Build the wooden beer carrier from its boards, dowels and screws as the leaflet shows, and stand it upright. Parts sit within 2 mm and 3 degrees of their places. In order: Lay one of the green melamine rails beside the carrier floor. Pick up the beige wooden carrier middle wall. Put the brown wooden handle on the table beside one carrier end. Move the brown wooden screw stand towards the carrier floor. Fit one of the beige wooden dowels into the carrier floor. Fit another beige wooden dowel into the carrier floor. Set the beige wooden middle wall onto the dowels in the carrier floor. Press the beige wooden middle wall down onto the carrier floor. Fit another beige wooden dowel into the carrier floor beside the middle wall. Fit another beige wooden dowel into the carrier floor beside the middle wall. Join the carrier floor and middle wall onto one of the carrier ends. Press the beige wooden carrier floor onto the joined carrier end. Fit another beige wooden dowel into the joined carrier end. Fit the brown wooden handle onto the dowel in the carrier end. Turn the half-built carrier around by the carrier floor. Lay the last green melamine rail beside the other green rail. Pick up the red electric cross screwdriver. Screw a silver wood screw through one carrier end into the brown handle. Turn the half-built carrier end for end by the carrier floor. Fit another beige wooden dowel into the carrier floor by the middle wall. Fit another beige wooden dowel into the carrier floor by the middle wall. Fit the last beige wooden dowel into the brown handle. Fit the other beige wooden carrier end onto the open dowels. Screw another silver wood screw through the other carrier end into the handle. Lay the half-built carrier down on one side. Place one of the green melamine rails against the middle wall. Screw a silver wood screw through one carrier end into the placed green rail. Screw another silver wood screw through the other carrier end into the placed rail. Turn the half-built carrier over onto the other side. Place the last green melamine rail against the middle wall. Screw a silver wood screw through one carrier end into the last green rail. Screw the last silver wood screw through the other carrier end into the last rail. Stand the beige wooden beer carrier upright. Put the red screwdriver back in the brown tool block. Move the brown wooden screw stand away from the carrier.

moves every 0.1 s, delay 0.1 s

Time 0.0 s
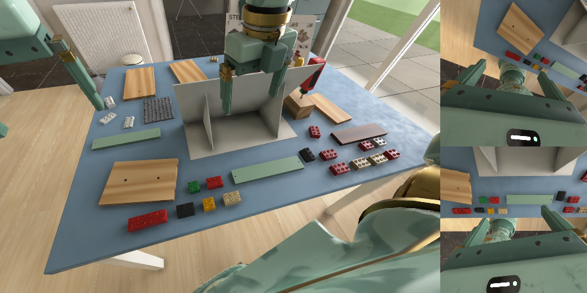C552 R517556323500600500588500547110e589498313 L440543294500600499588500547110e396496238 E472551

hold
B499502499
B498506498
R500499499 L500499499 B495512496
B493519494
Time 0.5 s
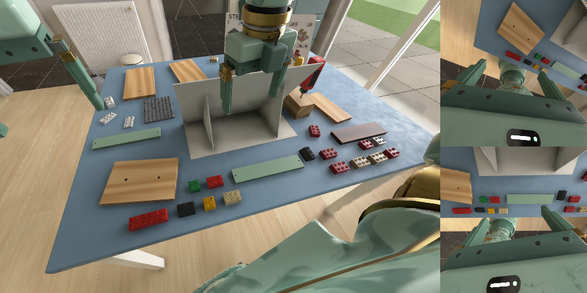C552 R517556323500600500588501547110e589498313 L440543294500600499588500547110e396496237 E472551

B491525492
B488530490
B486535489
B485541487
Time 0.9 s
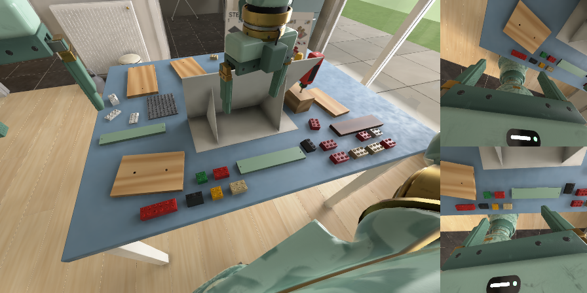C552 R517556323500600500588501547110e589498313 L440543294500600499588500547110e396496238 E472551

B483545486
B482549485
B481552484
L500500499 B480554482
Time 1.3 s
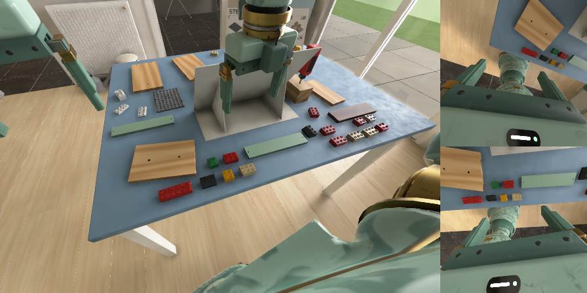C552 R517556323500600500588500547110e590498316 L440543294500600499588500547110e398496239 E472551

B479556482
B479557482
B479557482
B479556482
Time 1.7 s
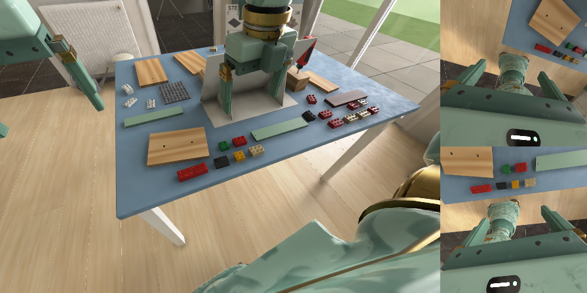C552 R517556323500600500588500547110e590498316 L440543294500600499588500547110e398496240 E472551

B479555482
B480552483
B482549485
B483546486
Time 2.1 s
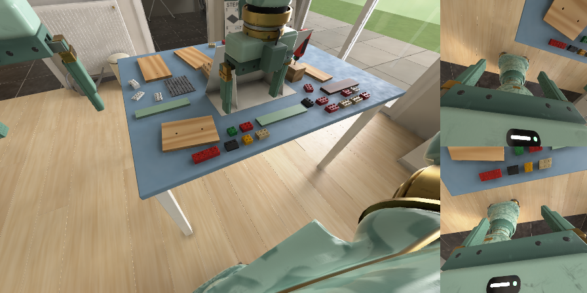C552 R517556323500600500588500547110e589498313 L440543294500600499588500547110e396496238 E472551

R500500500 B484543486
B486538488
B488533490
B490526492
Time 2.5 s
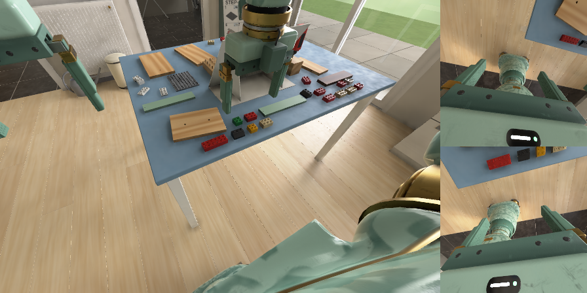C552 R517556323500600500588500547110e589498314 L440543294501600499588500547110e396496238 E472551

B492521493
B494515495
B496508497
B499504498
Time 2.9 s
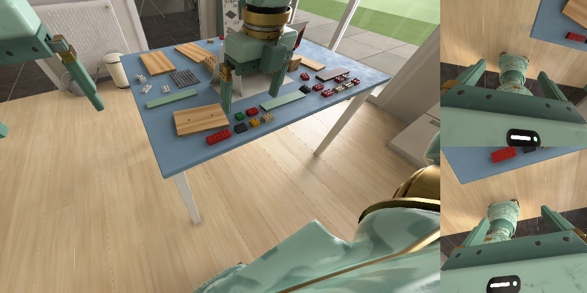C552 R517556323500600500588500547110e589498314 L440543294501600499588500547110e396496238 E472551

B502506493
B504511484
B506518474
B508525466
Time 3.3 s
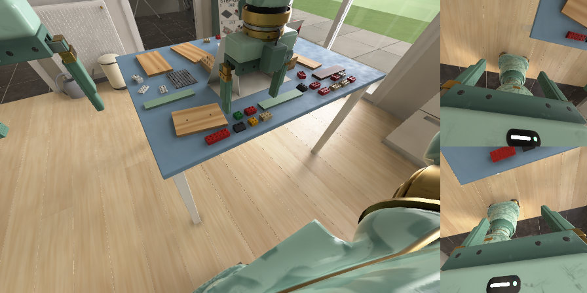C552 R517556323500600500588500547110e589498314 L440543294500600499588500547110e397496237 E472551

B511531457
B513537449
B515542441
B517547435
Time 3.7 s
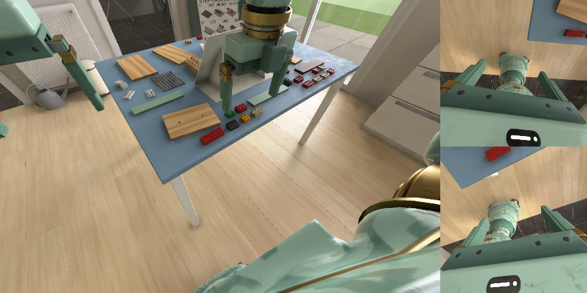C552 R517556323500600500588500547110e589498313 L440543294500600499588500547110e396496238 E472551

B518551429
B520555424
B521557421
B522559418
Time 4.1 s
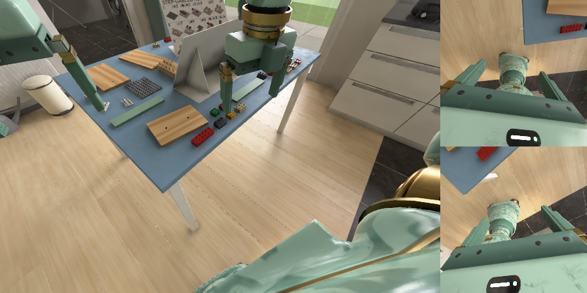C552 R517556323500600500588500547110e589498316 L440543294500600499588500547110e398496235 E472551

B523561416
B523561415
B523560416
B522559418
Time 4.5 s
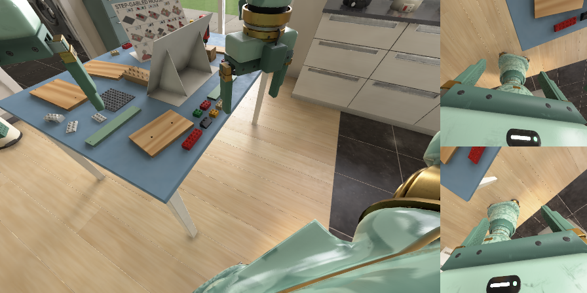C552 R517556323500600500588500547110e589498316 L440543294501600499588500547110e399496235 E472551

B521558420
B520555423
B519552428
B518548434
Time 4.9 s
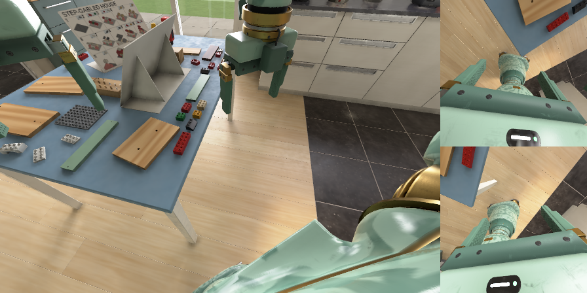C552 R517556323500600500588500547110e589498313 L440543294500600499588500547110e396496238 E472551

B516543441
B513538448
B511533455
B509527463
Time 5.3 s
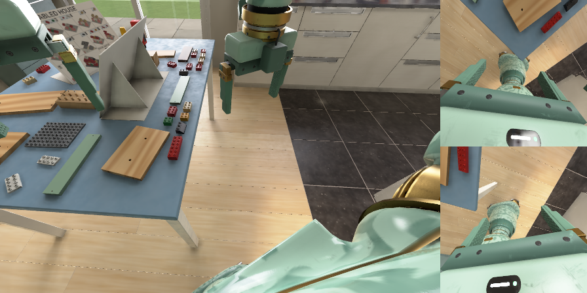C552 R517556323500600500588500547110e589498315 L440543294501600499588500547110e397496236 E472551

B506520472
B504514481
B502507491
hold
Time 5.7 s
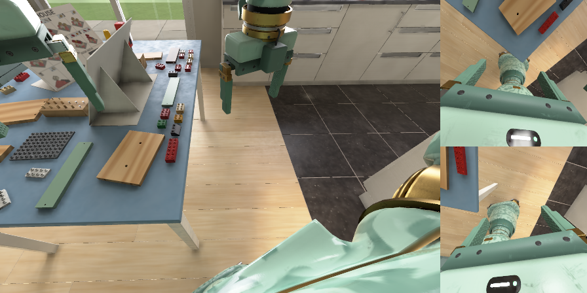C552 R517556323500600500588500547110e589498313 L440543294501600499588500547110e396496238 E472551

hold
hold
E512499
E539498
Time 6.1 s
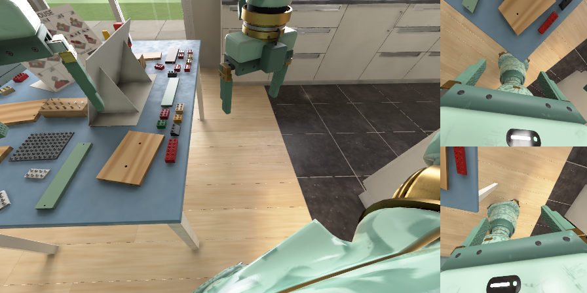C552 R517556323500600500588500547110e589498313 L440543294500600499588500547110e396496238 E472551

E571497
E593496
E595496
E573497
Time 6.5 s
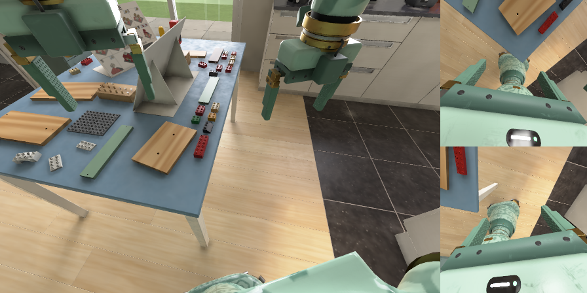C551 R543556315500600500598500520110e609499285 L461543308500600499598500520110e403496267 E488551

hold
hold
hold
hold
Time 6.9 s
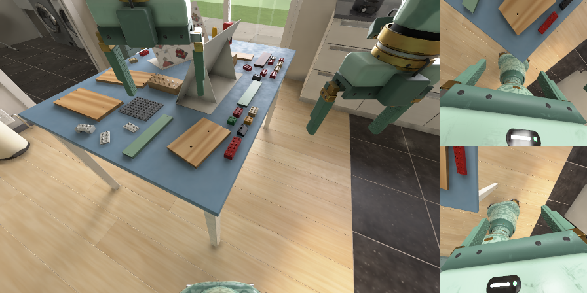C551 R558557305500600500600500501110e618499263 L477543314500600499600500501110e412496285 E500550

hold
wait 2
L492509506500502500466
L483519513500504500500
L474528519500507500500
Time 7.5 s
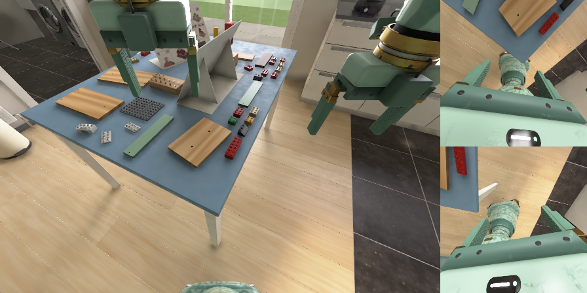C551 R559557305500600500600500500110e618499262 L475546316500600499600500498080e411498286 E500550

L470533523500508500500
L468536524500508500500
L467536525500508500500
L467536525501508501500
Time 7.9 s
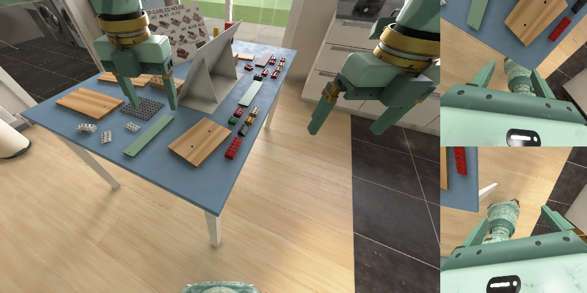C551 R559557304500600500600500500110e618499262 L463560326500600499599499487076e403510288 E500550

L467537525501508501500
L468536525501509500500
L467536525501509500500
L467536525501508500500
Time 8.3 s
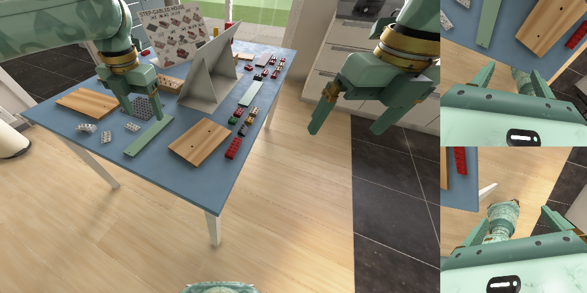C551 R559557304500600500600500500110e618499262 L449576337500600499597500475076e396523289 E500550

L468537525500508500500
L468537526501509501500
L468537525501509501500
L471538522501507500500
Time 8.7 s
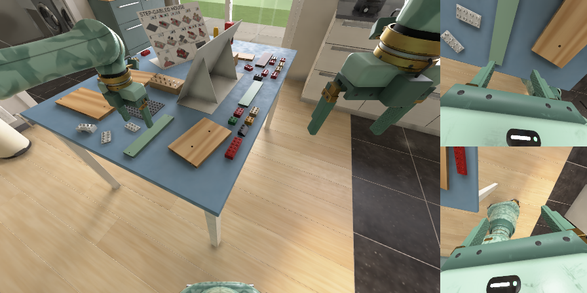C551 R559557304500600500600500500110e618499262 L435592347500600499593500463076e394535289 E500550

L476539519501506500500
L486536512
L495529505
L500516501
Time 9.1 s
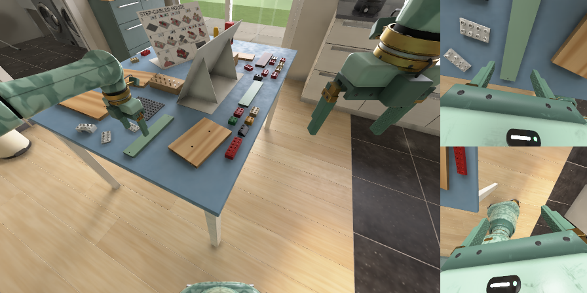C551 R559557304500600500600500500110e618499262 L427608353500600498590500456076e395545290 E500550

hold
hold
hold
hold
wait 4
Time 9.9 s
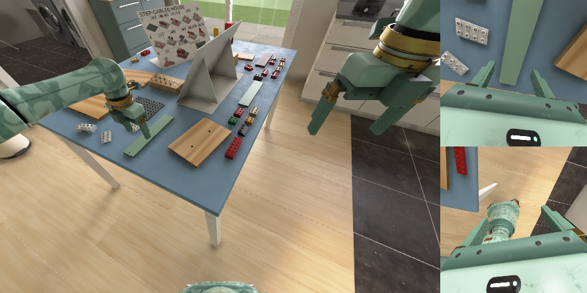C551 R559557305500600500600500500110e618499262 L427611354500600499590500456076e395548290 E500550

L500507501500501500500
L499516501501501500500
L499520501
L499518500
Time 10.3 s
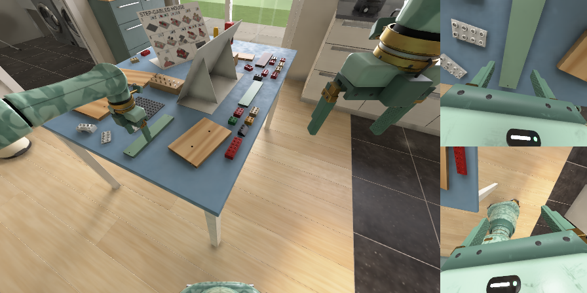C551 R559557304500600500600500500110e618499262 L426615354499600500590500456076e396549290 E500550

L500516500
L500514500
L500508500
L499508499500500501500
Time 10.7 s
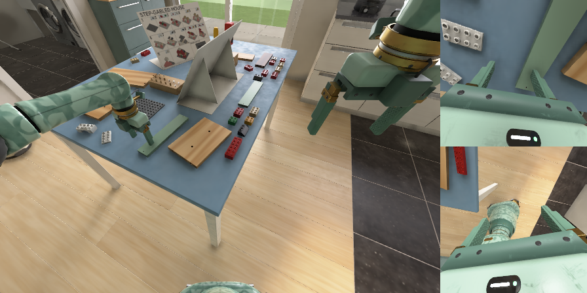C551 R559557305500600500600500500110e618499263 L426620355501600500590500456076e397553290 E500550

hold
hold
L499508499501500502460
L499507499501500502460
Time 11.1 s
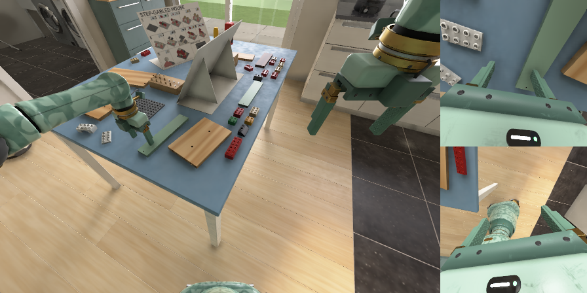C551 R559557305500600500600500500110e618499263 L427620355501600500590499456076e397553290 E500550

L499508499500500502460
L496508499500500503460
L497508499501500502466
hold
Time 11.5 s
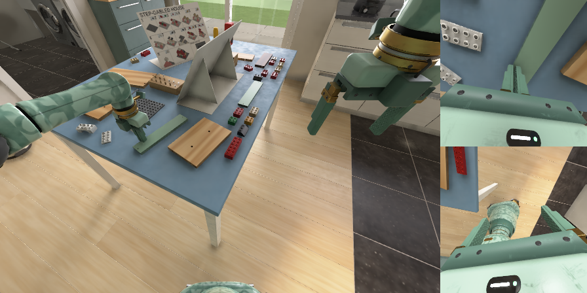C551 R559557305500600500600500500110e618499263 L427620355500600499590499455000e397553290 E500550

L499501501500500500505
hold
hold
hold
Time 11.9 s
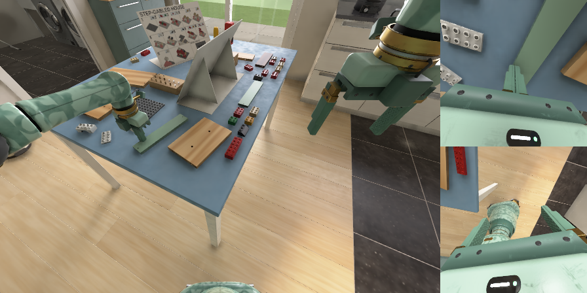C551 R559557304500600500600500500110e618499262 L427620355500600499589499455000e397553290 E500550

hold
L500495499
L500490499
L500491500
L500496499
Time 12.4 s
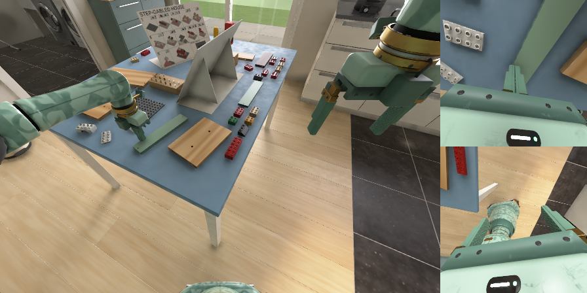C551 R559557304500600500600500500110e618499262 L427617355500600500590500455000e397551290 E500550

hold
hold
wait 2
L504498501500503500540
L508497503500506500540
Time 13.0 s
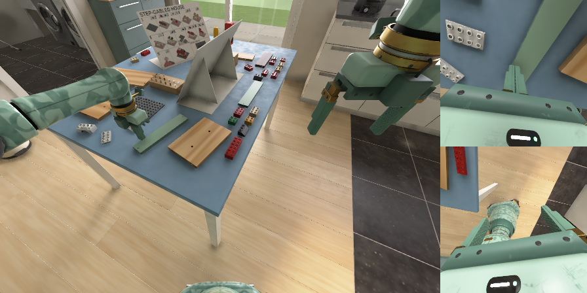C551 R559557304500600500600500500110e618499262 L427617355500600499590500455000e397551290 E500550

L511496503500507500540
L512496503501507500536
L511496503501507500500
L511496503500507500500
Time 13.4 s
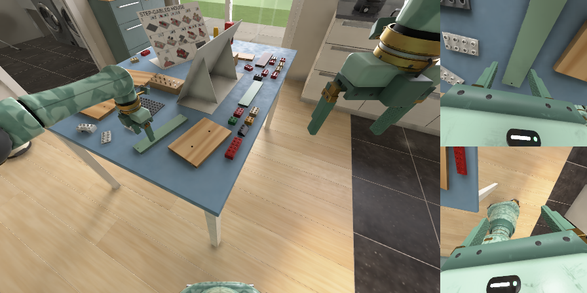C551 R559557304500600500600500500110e618499262 L431616356500600500584500446076e400551292 E500550

L511496503500507500500
L509497503500506501500
L505498501500504501500
L502499500
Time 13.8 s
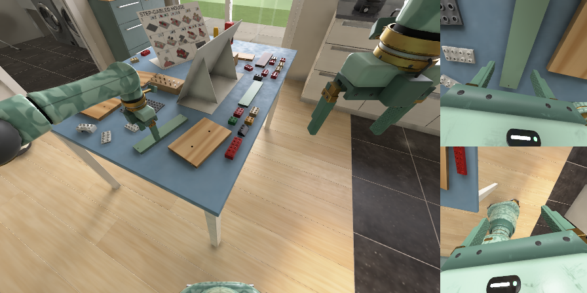C551 R559557304500600500600500500110e618499262 L435614357500600500579500438076e403551294 E500550

hold
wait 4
L499500499
hold
hold
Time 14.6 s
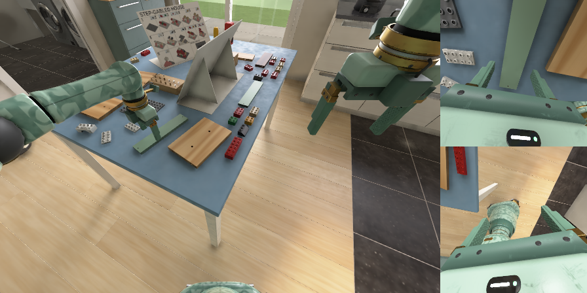C551 R559557304500600500600500500110e618499262 L435614357499600500578500438076e403551294 E500550

hold
L500508499
L500516499
L500519499
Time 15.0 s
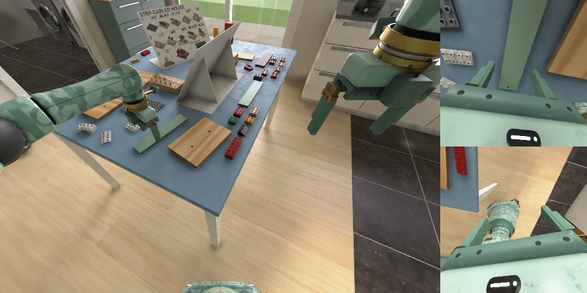C551 R559557305500600500600500500110e618499262 L435617357500600500579500438076e403552294 E500550

L500516500
L500510500
hold
hold
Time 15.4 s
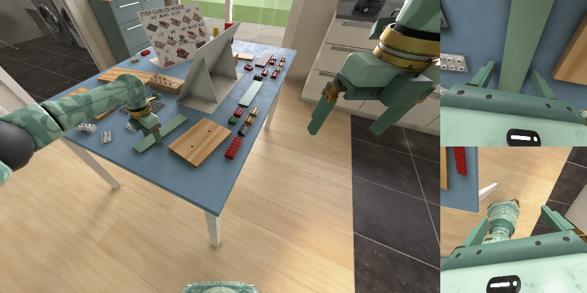C551 R559557304500600500600500500110e618499262 L435623357499600500579500438076e404555294 E500550

hold
L500499499500500500460
L500499499500500500460
L500499500500500500460
L500499500500500500490
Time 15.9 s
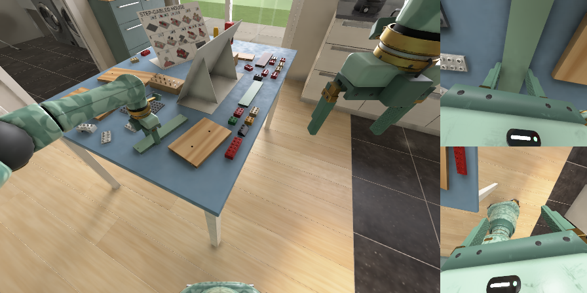C551 R559557304500600500600500500110e618499262 L435623357499600500578500438049e404555294 E500550

L500499499500500500490
L500499499501500500490
hold
L500500500500500500500
hold
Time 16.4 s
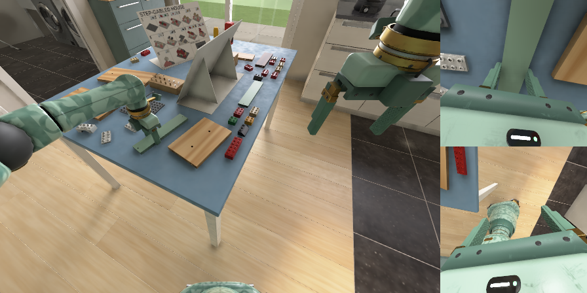C551 R559557305500600500600500500110e618499262 L435622357499600500579501438049e404555294 E500550

hold
hold
R495502502498503503466e502508506 L501486499
R490504506496506507500e503515511 L502473498501501498500
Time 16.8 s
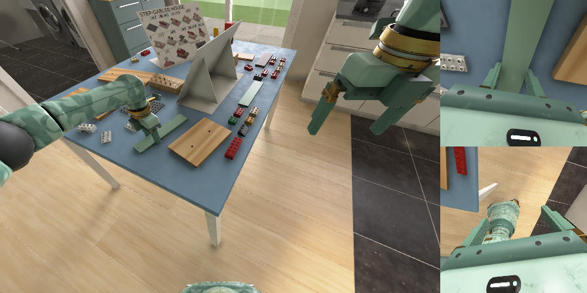C551 R558557305498600499600502499101e618500263 L435621357499600500578500438049e404554294 E500550

R486506509495509511500 L508470495503502493500
R482507509493510513500 L513475491506504488500
R480507510492511513500 L517481488508505485500
R480506511492511513500 L519487487508506483500
